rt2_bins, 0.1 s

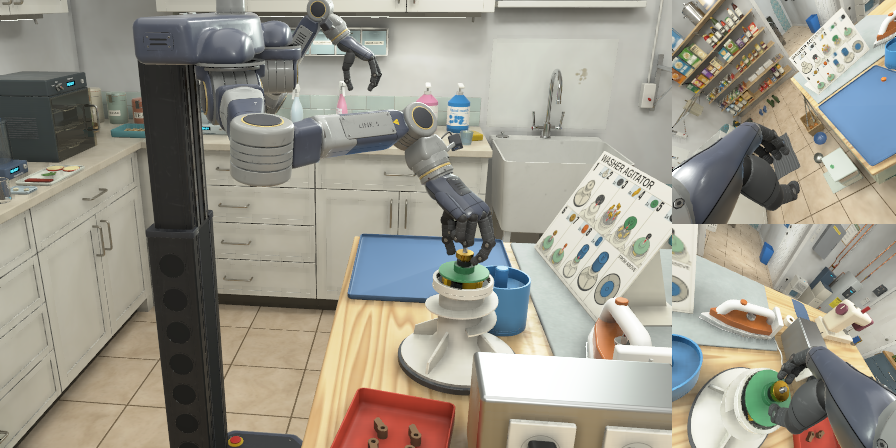R 516 -336 221, -1 0 -100, 80 -60 0, 36, tips 15 21 125, 24 72 125, 6 73 126, -10 40 65, -22 39 58. L 281 421 406, 0 0 -100, -100 0 0, 40, tips 15 -19 124, 21 -74 125, 4 -75 125, -12 -75 122, -27 -77 109. Base. Camera 399 -1359 635, -10 94 -34, 99 10 0

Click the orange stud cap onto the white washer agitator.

0 128 128 130 128 128 128 159 128 128 128 128 128 128 128 128 128 128 128 128 128 128 128 128 128 128 128 128 128 148 128 128 128 128 128 128 128 128 128 128 128 128 128 128 128 128 128 128
